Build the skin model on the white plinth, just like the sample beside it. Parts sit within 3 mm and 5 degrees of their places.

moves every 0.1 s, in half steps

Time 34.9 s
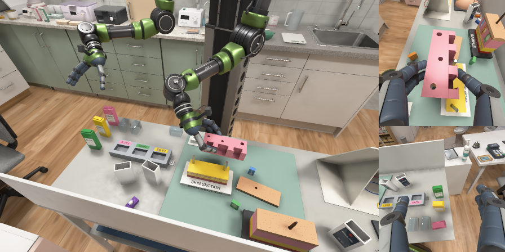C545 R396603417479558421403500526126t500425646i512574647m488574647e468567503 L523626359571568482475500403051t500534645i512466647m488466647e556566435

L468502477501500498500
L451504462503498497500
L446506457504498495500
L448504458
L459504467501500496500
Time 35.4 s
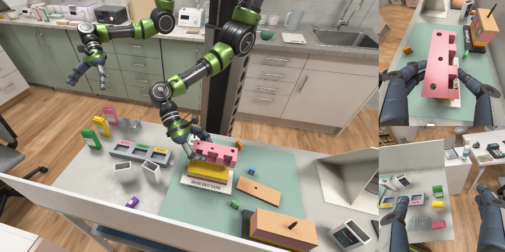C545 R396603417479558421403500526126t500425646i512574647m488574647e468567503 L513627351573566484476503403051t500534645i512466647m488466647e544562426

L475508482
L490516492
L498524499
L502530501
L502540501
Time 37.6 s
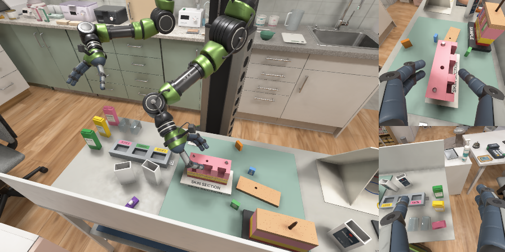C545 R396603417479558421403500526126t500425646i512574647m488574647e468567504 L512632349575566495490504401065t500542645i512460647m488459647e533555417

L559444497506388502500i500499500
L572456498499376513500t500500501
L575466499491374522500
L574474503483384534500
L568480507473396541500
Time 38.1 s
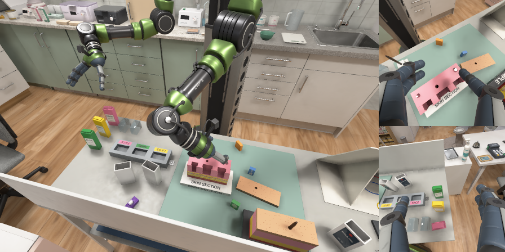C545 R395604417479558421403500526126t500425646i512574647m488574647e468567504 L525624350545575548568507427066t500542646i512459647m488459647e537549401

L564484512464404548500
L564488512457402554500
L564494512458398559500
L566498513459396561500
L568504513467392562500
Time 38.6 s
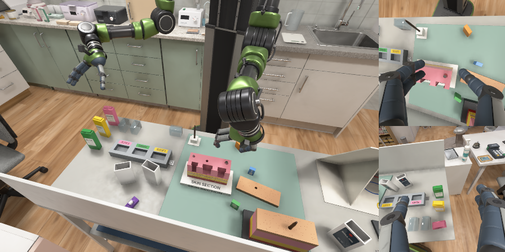C545 R396603417479558421403500526126t500425646i512574647m488574647e468567504 L537623352476592531595529487066t500542646i512459647m488459647e562563418

L571510515478388562500
L570516514493386562500
L567524515509384559500
L561530515522384560500
L557538514531386559500
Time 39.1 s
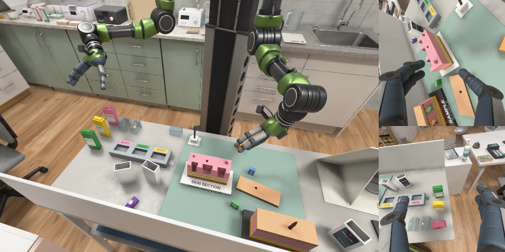C545 R396603417479558421403500526126t500425646i512574647m488574647e468567503 L549625353433574489561563548066t500542646i512459647m488459647e573568439

L551544513535388559500
L544548513540388556500
L539552511544388553500
L534556511550388549500
L528562511546392541500
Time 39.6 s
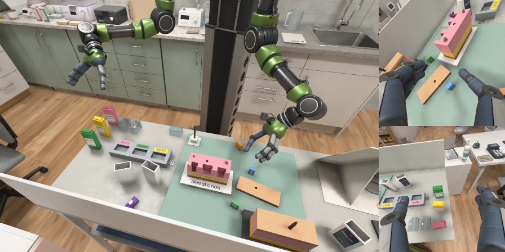C545 R396603417479558421403500526126t500425646i512574647m488574647e468567503 L560636355437553444467547582066t500542646i512459647m488459647e572568447

L522566509537398532500
L516556508525418518500
L510534506512450509500
hold
hold
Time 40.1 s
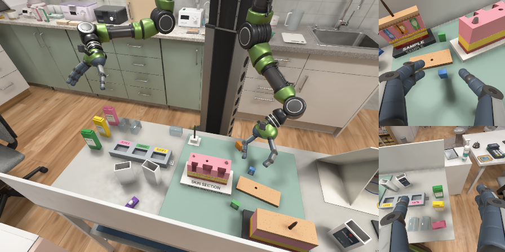C545 R396603417479558421403500526126t500425646i512574647m488574647e468567503 L563646356464557427423526558066t500542646i512459647m488459647e568568455

L502500501500500500500
hold
L501500498t500496500i500504500m500504500
L494512489t500488500i500512500m500512500
L487526478i500512500
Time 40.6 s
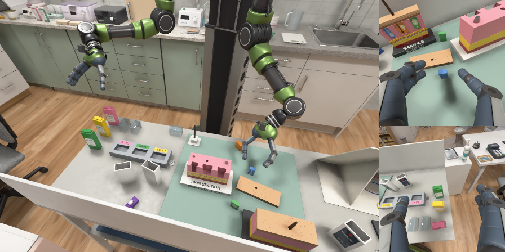C545 R396603417479558421403500526126t500425646i512574647m488574647e468567503 L563647355464557427423526558059t500538646i512463647m488463647e568568455

L487538478t500488500i500512500m500512500
L492542486t500495499i500503499m500504499
L498530495t500497500i500503500m500503500
Lt500495498i500503499m500504499
L502504501t500490497i500508498m500508498
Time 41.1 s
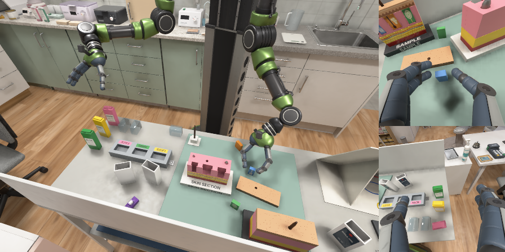C545 R396603417479558421403500526126t500425646i512574647m488574647e468567503 L561654352464557427423526558037t500527645i512473646m488473647e571568449

Lt500498500i500501500m500502500
Lt500495499i500504499m500504499
Lt500505502i500498501m500498501
Lm500498501
Li500498501
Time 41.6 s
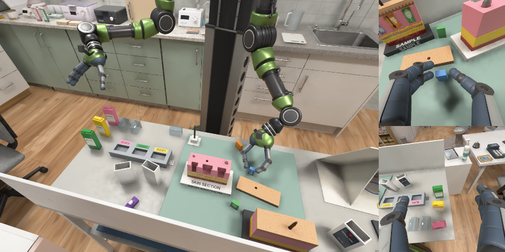C545 R396603417479558421403500526126t500425646i512574647m488574647e468567503 L562654352464557427423526558031t500524645i512476646m488476646e571568449

L499500502
hold
hold
L499498502
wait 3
Lt500495500i500504500m500505500
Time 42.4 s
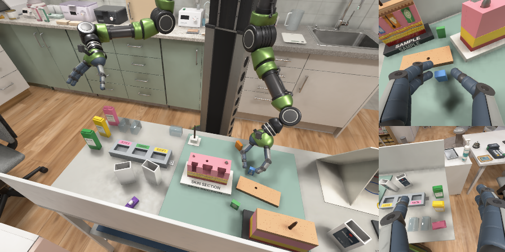C545 R396603417479558421403500526126t500425646i512574647m488574647e468567503 L561654352464557427423526558034t500526646i512475646m488475647e571568449

hold
Lt500495500i500504500m500505500
Lt500495500i500504500m500505500
Lt500495500i500504500m500505500
Lt500495500i500504500m500505500
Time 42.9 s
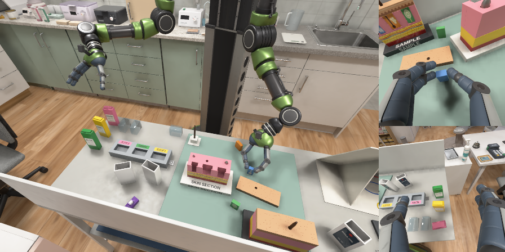C545 R396603417479558421403500526126t500425646i512574647m488574647e468567503 L561654352464557427423526558020t500518646i512481646m488483647e571568449

Lt500495500i500504500m500506500
Lt500500499i500504500m500501499
Lt500500499i500504500
Li500504500
Li500504500
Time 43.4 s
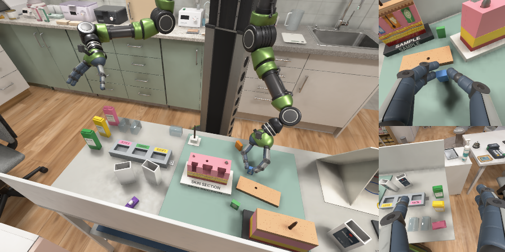C545 R396603417479558421403500526126t500425646i512574647m488574647e468567503 L561654352464557427423526558016t500518645i512487646m488483647e571568449

Li500504500
Li500504500m500501500
Li500504500
Li500505500
Li500505500
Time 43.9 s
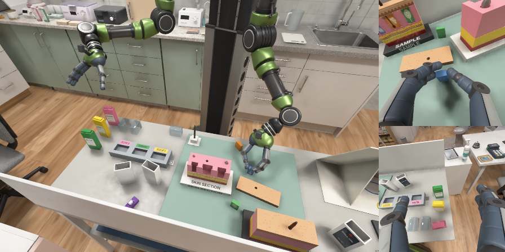C545 R396603417479558421403500526126t500425646i512574647m488574647e468567503 L561654352464557427423526558014t500518645i512493647m488482647e571568449

Lt500498499i500501499m500503499
Lt500493498i500503498m500506498
Lt500489496i500506497m500510497
Lt500488496i500506497m500511497
L499488502i500505498m500512496
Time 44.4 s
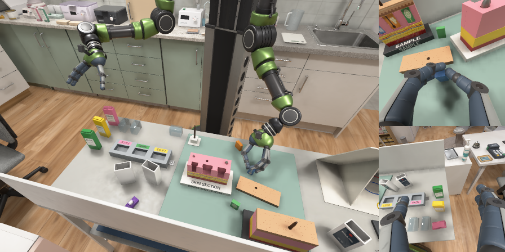C545 R396603417479558421403500526126t500425646i512574647m488574647e468567503 L561654352464557427423526558006t500514644i512499643m488482647e571568449

L499470502i500503499m500514495
L491442501500498500500
L478416500500494500500m500515495
L458402499498492499500
L439398498498490499500
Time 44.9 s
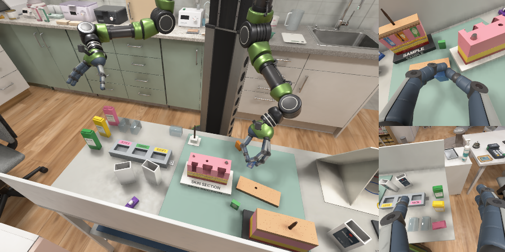C545 R396603417479558421403500526126t500425646i512574647m488574647e468567503 L558642351466558426422526556005t500513644i512501643m488482647e569568457

L420406495497488501500
L406418494497486501500
L396432492497486501500
L390444491497488501500
L385458492497488501500
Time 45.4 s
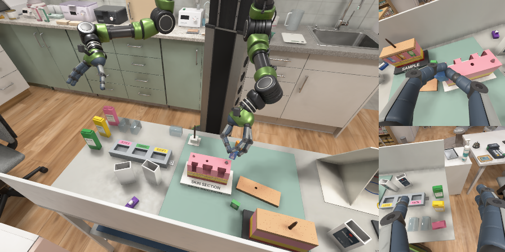C545 R396603417479558421403500526126t500425646i512574647m488574647e468567503 L538625349474558422417527548005t500513644i512501643m488482647e573566467

L381470490497488501500
L378484489497488501500
L377500491497488501500t500492497m500516494
L389518493499490502500
L410534495500492500500
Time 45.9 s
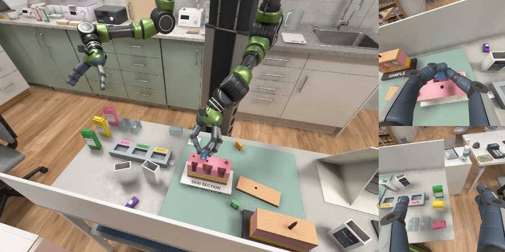C545 R396603417479558421403500526126t500425646i512574647m488574647e468567503 L510624347482556419412528539005t500513644i512501643m488482647e579567459

L439534496
L468522498
hold
hold
L503500503
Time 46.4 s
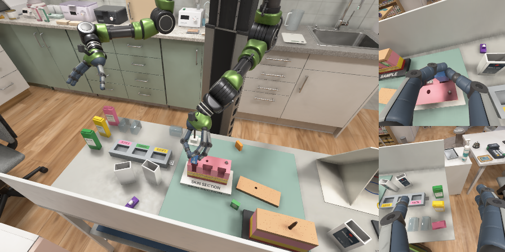C545 R396603417479558421403500526126t500425646i512574647m488574647e468567503 L505627346483557419412528538005t500513644i512501643m488482647e577568453

hold
hold
hold
L500500500501498498500
L500500500501496492500
L500502500502494490500
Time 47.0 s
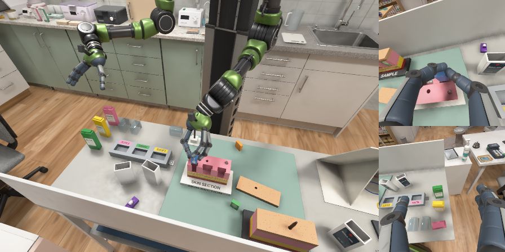C545 R396603417479558421403500526126t500425646i512574647m488574647e468567503 L504628346485557419412529537005t500513644i512501643m488482647e576568453

L500502500t500493498
L503504499
L502506501
L502510501
L502512501
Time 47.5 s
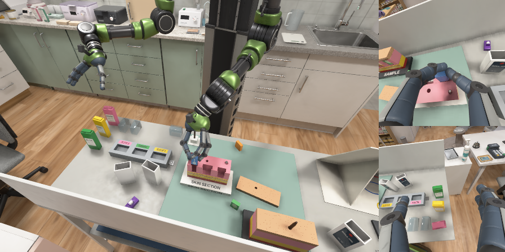C545 R396603417479558421403500526126t500425646i512574647m488574647e468567503 L505629346488558419412532536006t500514645i512501643m488482647e576568452

L502512501
L502512501
L502512501
L501512503
L501512503
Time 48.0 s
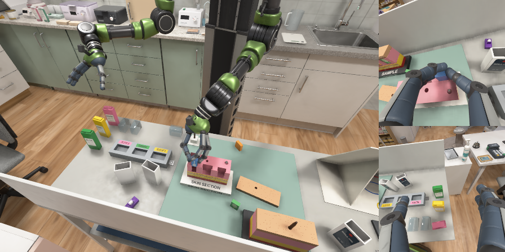C545 R396603417479558421403500526126t500425646i512574647m488574647e468567503 L505632346488558419412532536006t500514645i512501643m488482647e575568451

L501512503
L502512501
L502512501
L502510501
hold
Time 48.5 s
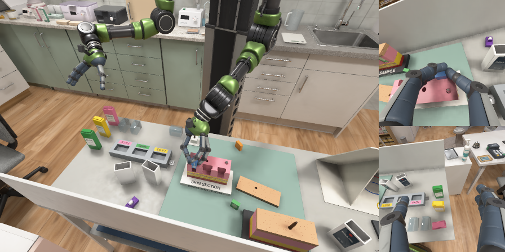C545 R396603417479558421403500526126t500425646i512574647m488574647e468567503 L505635346488558419412532536006t500514645i512501643m488482647e575568450

hold
Li500501499m500516493
hold
hold
Lt500496498m500508497
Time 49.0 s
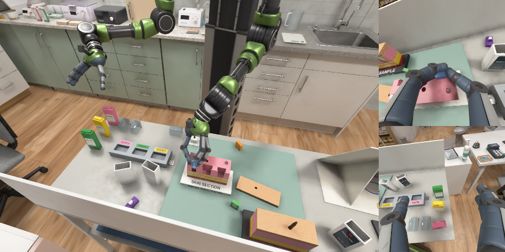C545 R396603417479558421403500526126t500425646i512574647m488574647e468567503 L505635346488558419412532536005t500514645i512502642m488483647e575568450

L502502501t500499500i500499501m500500501
Lt500502500i500498501m500499500
L501498503t500503500i500496501m500498500
L505478504t500505500i500495500m500497499
L512460509501496498500t500509501i500487502m500494500
